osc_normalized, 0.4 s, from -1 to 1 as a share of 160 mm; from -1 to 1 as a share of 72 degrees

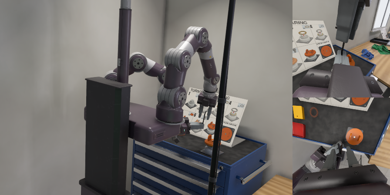R 423 -148 211, 13 17 -98, 36 -93 -11, 34. L 429 -132 150, 77 -64 1, -63 -75 -21, 4. Base. Camera -1048 -1006 701, 73 64 -24, 67 -74 6

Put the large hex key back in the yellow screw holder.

[-0.008, -0.009, 0.057, 0.000, 0.000, 0.000, 0.23, 0.000, 0.000, 0.000, 0.000, 0.000, 0.000, 1.00, 0.000, 0.000, 0.000]
